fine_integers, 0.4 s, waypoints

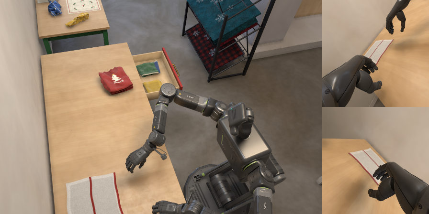R 618 -100 899, 20 5 -98, 95 24 21, 40, tips 15 19 125, 21 74 125, 4 74 125, -13 75 122, -27 77 109. L 565 171 915, 16 -13 -98, -79 57 -21, 36, tips 15 -22 124, 21 -74 125, 4 -74 125, -13 -74 122, -28 -76 109. Base. Camera 825 600 2383, -26 -56 -78, -93 35 6
61825,-10019,89876,18400,23749,2486,3973,1515,1949,12452,2102,7410,12546,396,7433,12522,-1267,7469,12177,-2726,7690,10933,56486,17099,91465,-13866,27098,-2951,3628,1509,-2249,12421,2083,-7368,12520,419,-7386,12515,-1260,-7407,12182,-2794,-7570,10918,0,0,0

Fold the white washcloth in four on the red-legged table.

64690,-10948,88455,19030,23604,1886,3365,1513,2254,12452,2102,7202,12546,396,7314,12522,-1269,7416,12177,-2724,7544,10932,61146,15356,89507,-15998,26021,-2274,3598,1527,-2079,12422,2084,-7226,12520,421,-7245,12516,-1259,-7272,12182,-2788,-7543,10919,-14,-7,-1
